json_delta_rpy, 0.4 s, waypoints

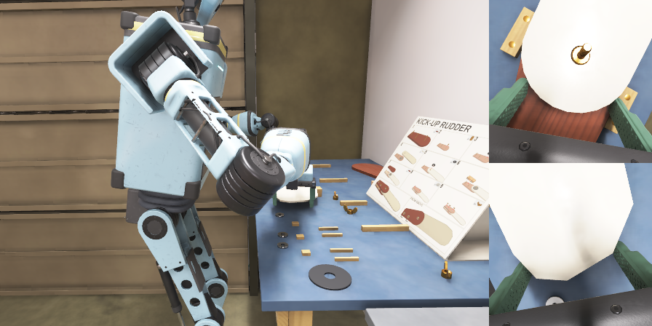R 326 -96 25, 7 31 -95, 98 -21 1, 99. L 322 358 28, 13 -39 -91, -96 -28 -2, 99. Base. Camera 193 -959 348, -1 97 -23, 100 1 -2

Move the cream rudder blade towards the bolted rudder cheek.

{"right": {"position": {"x": -1.2, "y": 2.0, "z": 1.6}, "rotation": {"roll": 1.1, "pitch": -0.2, "yaw": 1.0}, "grip": 0.99}, "left": {"position": {"x": -0.3, "y": -1.3, "z": -0.2}, "rotation": {"roll": -1.3, "pitch": -0.6, "yaw": -0.2}, "grip": 0.94}, "base": {"forward": -0.2, "left": -0.1, "turn_left": 0.0}}
